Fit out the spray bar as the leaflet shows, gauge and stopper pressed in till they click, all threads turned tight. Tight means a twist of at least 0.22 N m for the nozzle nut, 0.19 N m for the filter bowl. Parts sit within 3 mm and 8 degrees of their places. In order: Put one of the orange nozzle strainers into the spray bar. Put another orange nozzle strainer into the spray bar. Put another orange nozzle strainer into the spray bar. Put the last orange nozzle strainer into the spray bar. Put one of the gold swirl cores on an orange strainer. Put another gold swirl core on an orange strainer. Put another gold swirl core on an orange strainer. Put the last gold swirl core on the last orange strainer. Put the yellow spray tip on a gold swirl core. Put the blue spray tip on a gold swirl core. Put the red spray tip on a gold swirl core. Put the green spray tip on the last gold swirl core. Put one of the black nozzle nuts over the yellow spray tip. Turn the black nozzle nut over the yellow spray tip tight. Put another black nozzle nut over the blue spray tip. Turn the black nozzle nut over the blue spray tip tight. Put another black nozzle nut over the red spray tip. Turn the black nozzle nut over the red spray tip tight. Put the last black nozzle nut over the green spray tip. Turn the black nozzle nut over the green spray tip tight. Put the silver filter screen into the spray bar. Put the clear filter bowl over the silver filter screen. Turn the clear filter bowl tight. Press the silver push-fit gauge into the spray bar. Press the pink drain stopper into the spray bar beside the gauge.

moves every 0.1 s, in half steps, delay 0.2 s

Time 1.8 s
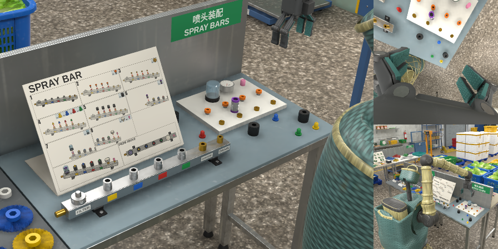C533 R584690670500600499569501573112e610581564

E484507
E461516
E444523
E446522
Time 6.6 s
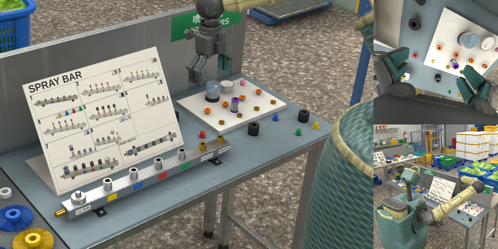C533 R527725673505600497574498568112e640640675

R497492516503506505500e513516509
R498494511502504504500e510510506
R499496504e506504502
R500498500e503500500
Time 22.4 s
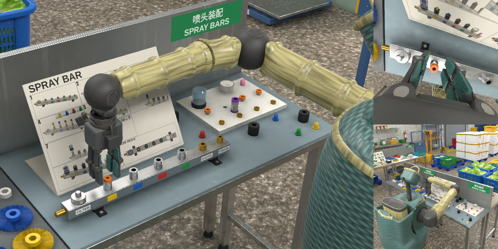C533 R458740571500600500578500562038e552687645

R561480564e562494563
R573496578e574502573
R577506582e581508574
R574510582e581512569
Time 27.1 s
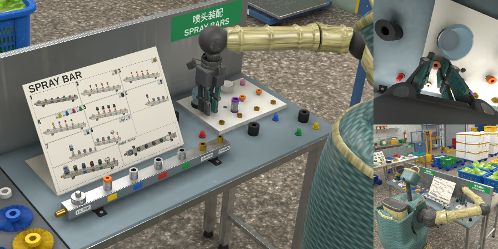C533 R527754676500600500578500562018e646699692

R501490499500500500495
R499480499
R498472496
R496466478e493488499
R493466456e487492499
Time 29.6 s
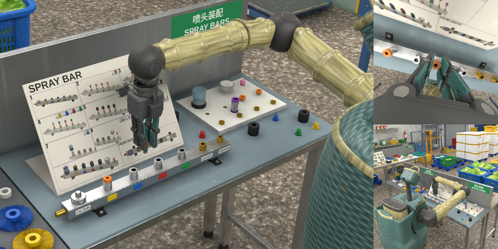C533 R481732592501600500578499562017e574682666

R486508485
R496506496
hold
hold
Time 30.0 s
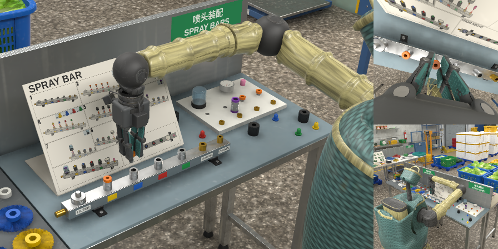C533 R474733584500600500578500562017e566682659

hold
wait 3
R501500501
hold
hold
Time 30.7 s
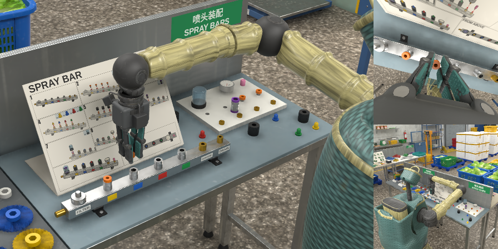C533 R474733584500600500578500562017e566683659

hold
R505504491
R510506482
R510508482
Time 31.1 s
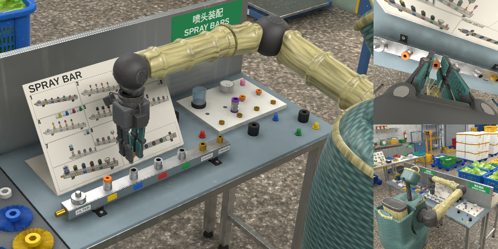C533 R474733584500600500578500562017e567683659

R505508488
R502514494e497512500
R501518499e499514501
R500522500e499514501
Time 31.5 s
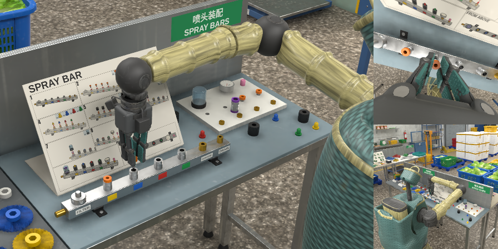C533 R476735581500600500578500562017e566682659

R500524500e499514501
R501524499e499514501
R500520500e499512501
hold
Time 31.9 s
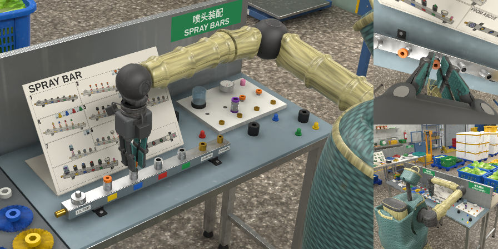C533 R476739581500600500578500562017e566685659

R500502500
hold
hold
R500500500500500500520
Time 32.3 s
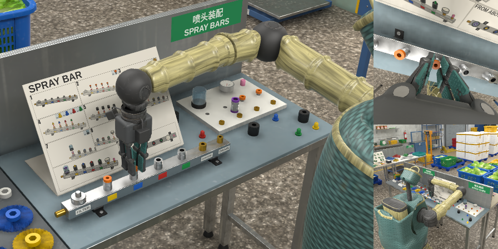C533 R476742581500600500578500562017e566687660

hold
hold
hold
hold
hold
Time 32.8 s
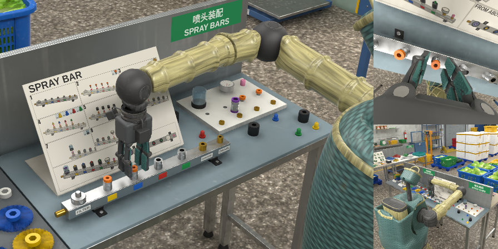C533 R476742581500600500578500562038e566687660

R500494500
R500486500
R506472508
R517460523e522480514
R531460546e542486531
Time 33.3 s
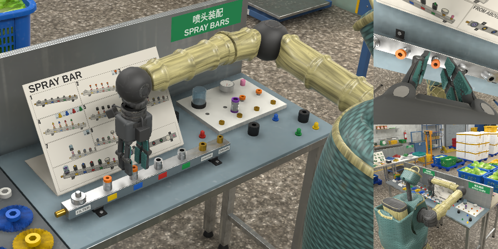C533 R476740581500600500578500562038e566686660

R548472569e562494547
R558484586e578498556
R561494591e586504557
R561498591e587504553
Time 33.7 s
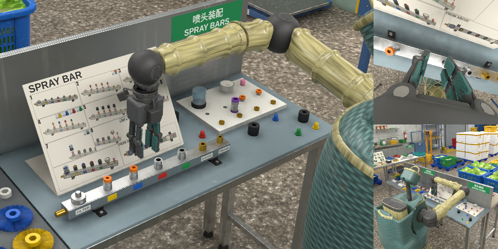C533 R484733592500600500578500562038e575683666

R562500590e589506550
R562502590e586512544
R561502591e587512540
R561502591e589512536
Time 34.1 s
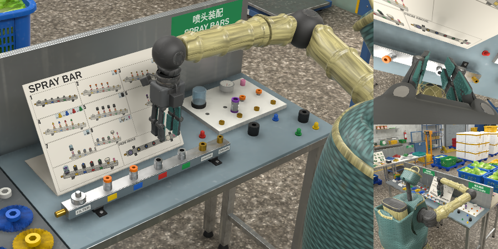C533 R497733612499600500578501562038e594684678

R561502588e590508531
R561502588e592508528
R561500591e591510524
R561500591e589510520
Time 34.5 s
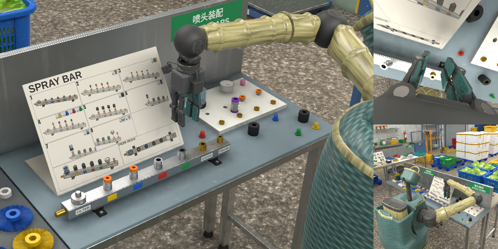C533 R510733631499600500578501562038e614687686

R561502591e587510516
R561502588e586510512
R561500588e586510509
R559500590e578510505
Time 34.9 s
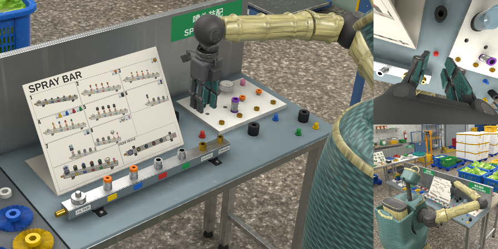C533 R524734651500600500578501562038e634689691

R561500591e578508502
R562502590e575510500
R562500590e572508497
R559504590e568510496
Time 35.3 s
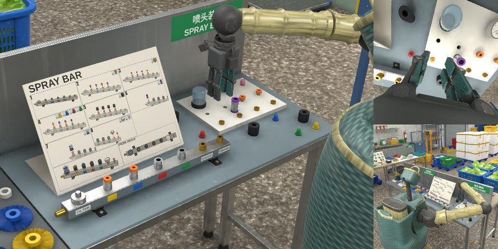C533 R537734671500600499578501562038e652691692

R558510589e563514495
R555524583e559514494
R548540572e551520494
R534548552
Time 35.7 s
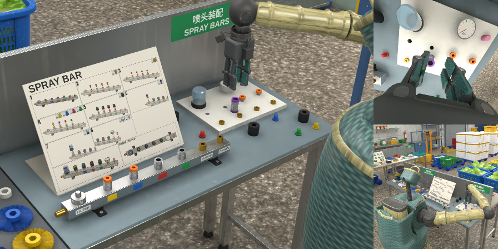C533 R550736690500600499578501562038e667694691

R519546527
R506532508
R501518501
R500508497
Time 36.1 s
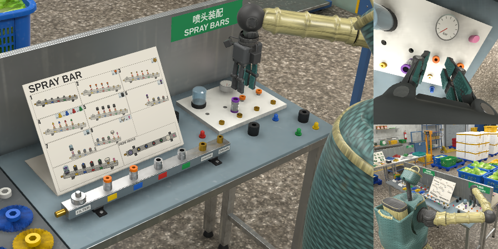C533 R557745700500600499578501562038e676698690

hold
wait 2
R500498500
R500500500
R499508499
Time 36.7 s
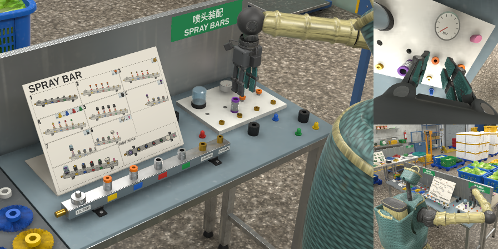C533 R557747700500600500578500562038e676698690

R499520499
R499528499
R500528497e503514500
R500518497e503512500
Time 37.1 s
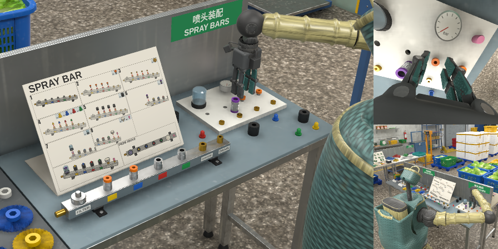C533 R557750700500600500578500562038e676699690

R500508500
hold
hold
R499500499500500500476
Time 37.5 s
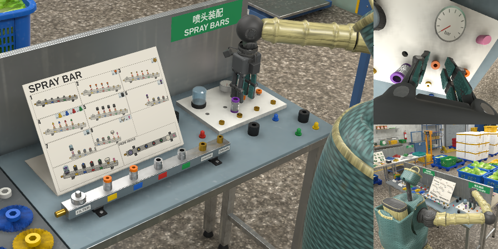C533 R557754700500600500578500562038e676701690

hold
hold
hold
R500498500
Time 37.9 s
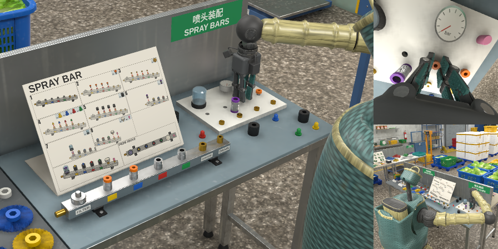C533 R557754700500600500578500562018e676701690

R500494500500500500494
R500488497
R500480497
R499468499
R498452496
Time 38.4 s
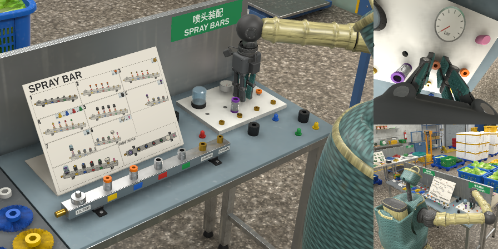C533 R557753700500600500578500562018e676700690

R495440490e492482501
R484426473e479480503
R470424455e468472503
R458440433e452476506
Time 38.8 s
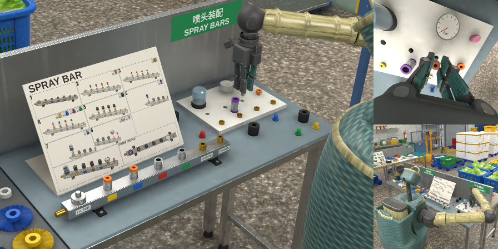C533 R556743699499600500578501562018e676697690

R448462420e444482506
R444482413e437482505
R442496411e432490504
R442500411500500500500e431492503
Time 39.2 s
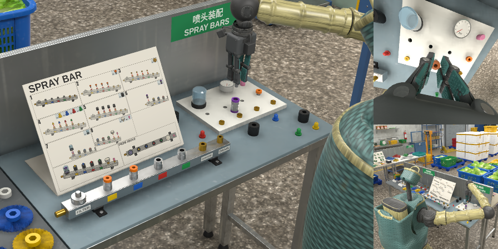C533 R548730686500600500578500562018e666692691

R444504410e429494501
R444504410e431494500
R444504410e423492496
R442504411e425492495
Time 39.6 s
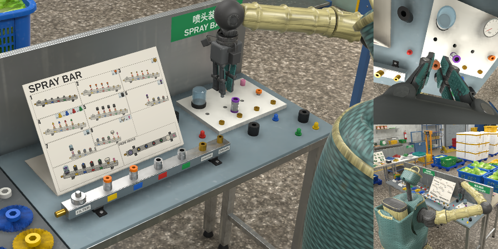C533 R536730667500600501578499562018e651690692

R442502411e420490491
R442502411e416490487
R444502410e415490484
R444502410e415492481
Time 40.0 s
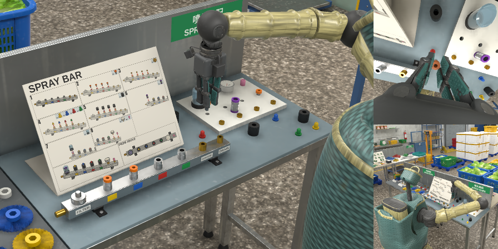C533 R523731648500600500578499562018e634688690

R442504411e414492477
R442504411e413494474
R444502410e410494469
R444502410e413494466
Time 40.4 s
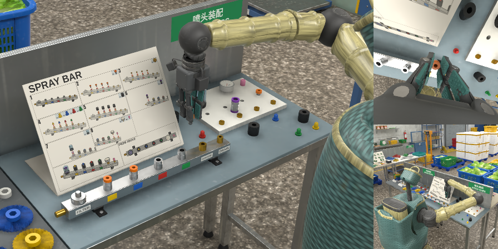C533 R511732629501600500578499562018e615686686

R444504413e414494461
R447504418e418496460
R453502423e430492462
R464500441e447494469
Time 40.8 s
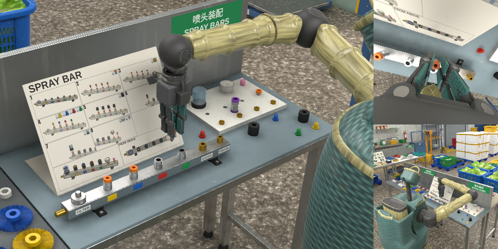C533 R499733610501600500578499562018e596684679

R476500460e463500478
R486500480
R494502492
hold
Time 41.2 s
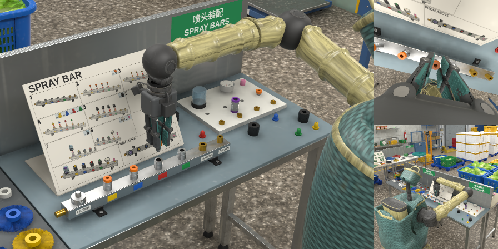C533 R490733597501600500578499562018e583683672

R501500499
hold
hold
R505502491
R510508482
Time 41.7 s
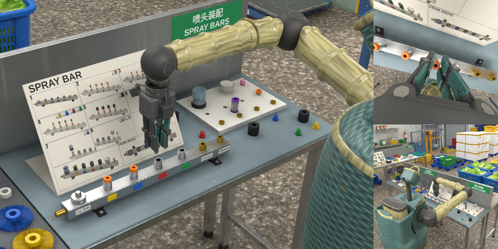C533 R490733596500600500578500562018e582683671

R509510484
R505508491
R504512496
R501518499e499514501
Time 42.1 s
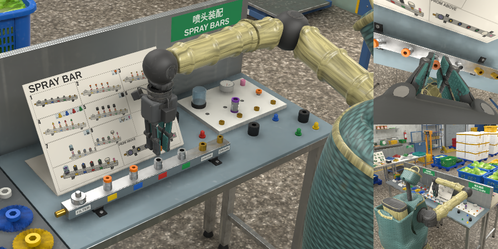C533 R491735593500600500578500562018e582683671

R499522499e500516503
R499524499e500514503
R501524499e500512503
R501520499e500512503
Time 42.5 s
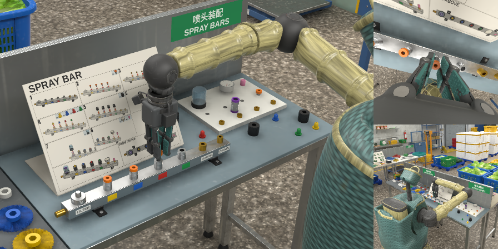C533 R491738593500600500578500562018e582685671

R500510500
hold
hold
R500500500500500500520
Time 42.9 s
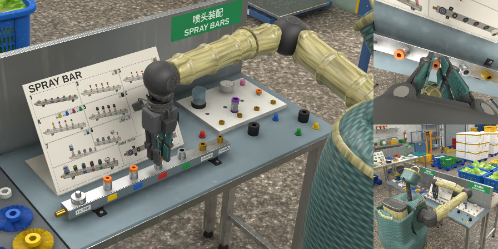C533 R491742593500600500578500562018e582687672

hold
hold
hold
R500498500
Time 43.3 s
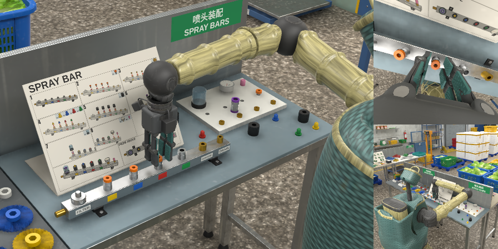C533 R491742593500600500578500562038e582687672

R500490500
R501480501
R509466514e515488508
R522458533e532488518
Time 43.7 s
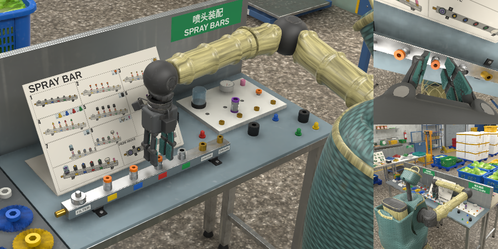C533 R491741593500600500578500562038e582687672

R539468559e560486532
R553482576e580496542
R559494587e589506544
R559500590e593508543
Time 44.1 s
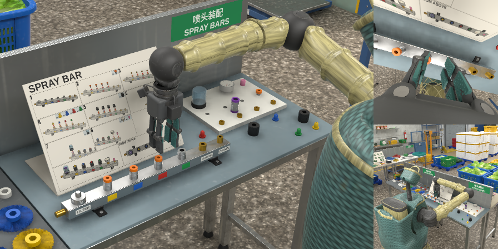C533 R496734600500600500578500562038e589684675

R559504587e590512537
R559504587e591514533
R558506589e592510528
R558506589e591512524
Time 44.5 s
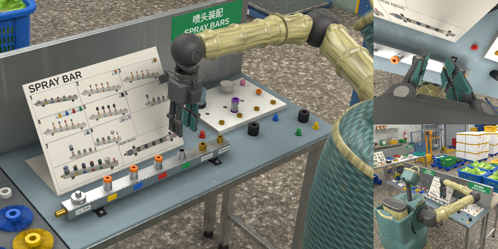C533 R509734619500600500578500562038e609686684

R559504587e595516523
R559504587e592514517
R561504588e589508512
R559504590e588510509
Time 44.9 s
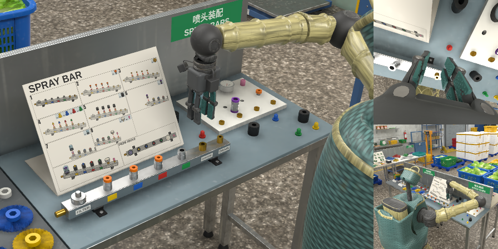C533 R522735638500600500578500562038e629689690

R559504587e585516506
R559506587e581514502
R558506589e581510499
R558504589e578508497
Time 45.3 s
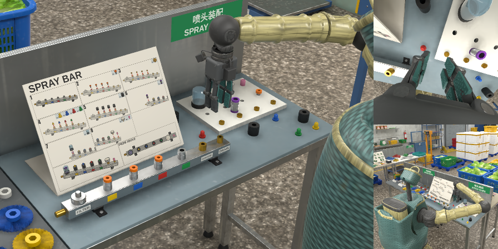C533 R535736657500600500578500562038e649692692

R558504589e576512495
R559504587e570510493
R559506587e566512492
R559504587e563508489
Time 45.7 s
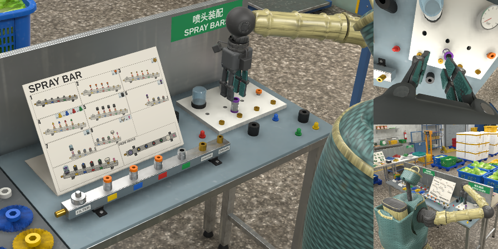C533 R548737676500600500578501562038e666694691

R559506587e559506488
R558510586e556510488
R553518579e546514490
R545528570
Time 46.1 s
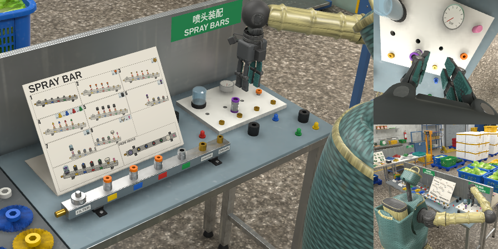C533 R561739695500600499578500562038e680696689

R531532546
R516528525
R505518510
R501508501
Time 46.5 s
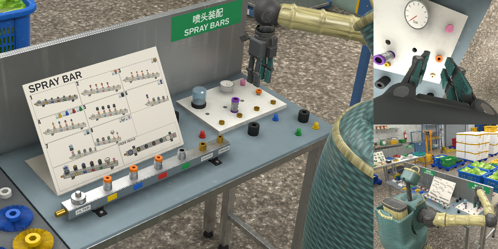C533 R571744710500600499578500562038e688699687

hold
R500500497
hold
R499500499
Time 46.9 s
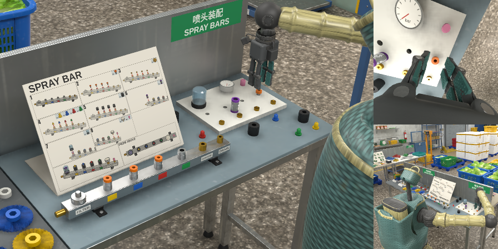C533 R571747711500600500578500562038e688699687

hold
hold
hold
R498498496
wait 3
R500510500
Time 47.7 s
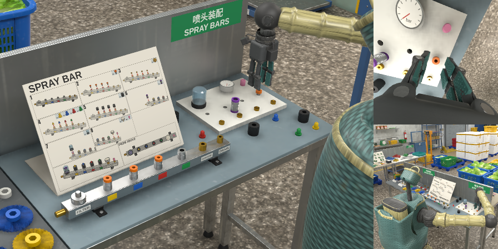C533 R571747711500600500578500562038e688699687

R500520500
R500528500
R500528500
R500520500
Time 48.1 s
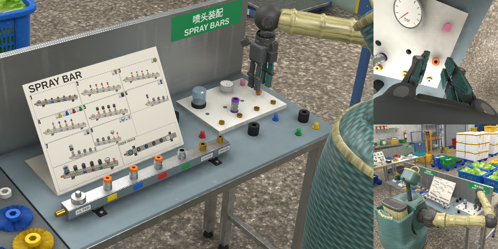C533 R571749711500600500578500562038e688700687

R499508499
hold
hold
R501498499500500500476
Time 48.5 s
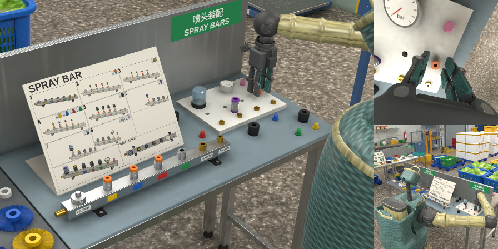C533 R571754711500600500578500562038e689701687

hold
hold
R499500499
hold
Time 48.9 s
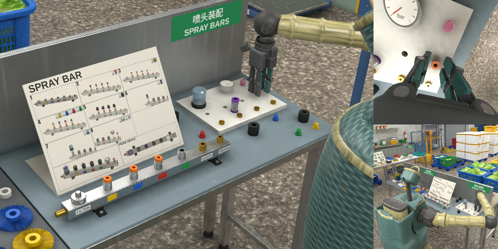C533 R572754711500600500578500562022e689701687

hold
R499498499500500500495
R499492499
R499484499
R500474500e500498500
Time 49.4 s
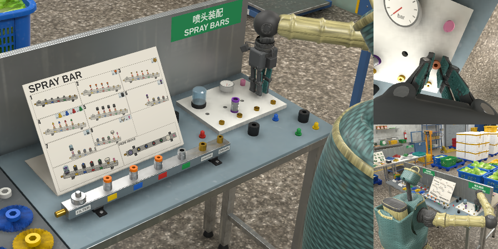C533 R571754711500600500578500562017e689700687

R497462495e500498500
R494448486e493492502
R480440466
R462440440
